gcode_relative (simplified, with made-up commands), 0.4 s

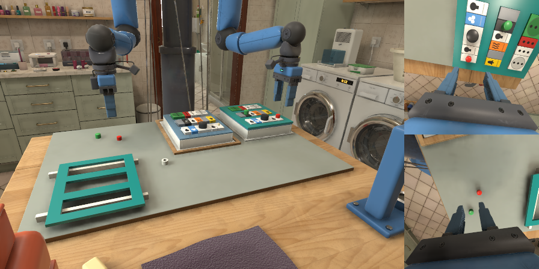R 342 -244 105, 0 1 -100, 98 21 0, 34. L 327 351 124, 1 0 -100, -98 -21 -1, 58. Base. Camera 1164 -70 386, -90 14 -41, 14 99 2

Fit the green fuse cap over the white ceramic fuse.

T1 G91 G1 X-2.0 Y-46.6 Z-42.9
